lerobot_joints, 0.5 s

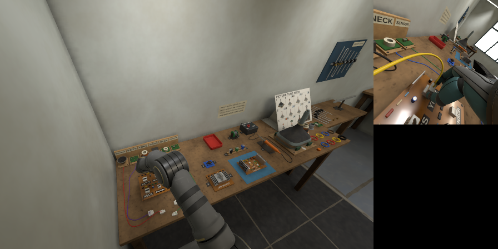R joints -13 61 5 77 122 -59 -34, 574 24 796, 21 -5 -98, 3 -100 6, 7, tips 14 27 104, 13 55 105, 5 38 52. Torso joints 555. Base. Camera 21 125 1543, 74 -31 -59, -39 -92 0
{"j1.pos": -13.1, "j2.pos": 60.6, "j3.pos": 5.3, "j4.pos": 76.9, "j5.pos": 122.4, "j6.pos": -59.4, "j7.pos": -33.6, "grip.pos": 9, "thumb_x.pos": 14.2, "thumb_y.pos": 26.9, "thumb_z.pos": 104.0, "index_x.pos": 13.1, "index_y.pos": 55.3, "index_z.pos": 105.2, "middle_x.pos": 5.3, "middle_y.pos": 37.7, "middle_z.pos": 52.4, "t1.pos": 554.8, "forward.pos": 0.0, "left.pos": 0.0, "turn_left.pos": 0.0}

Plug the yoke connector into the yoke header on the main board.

{"j1.pos": -13.2, "j2.pos": 60.6, "j3.pos": 5.2, "j4.pos": 77.3, "j5.pos": 122.2, "j6.pos": -59.2, "j7.pos": -33.1, "grip.pos": 14, "thumb_x.pos": 14.2, "thumb_y.pos": 23.2, "thumb_z.pos": 104.4, "index_x.pos": 13.1, "index_y.pos": 58.8, "index_z.pos": 105.4, "middle_x.pos": 5.3, "middle_y.pos": 37.7, "middle_z.pos": 52.3, "t1.pos": 555.1, "forward.pos": 0.1, "left.pos": 0.0, "turn_left.pos": 0.0}
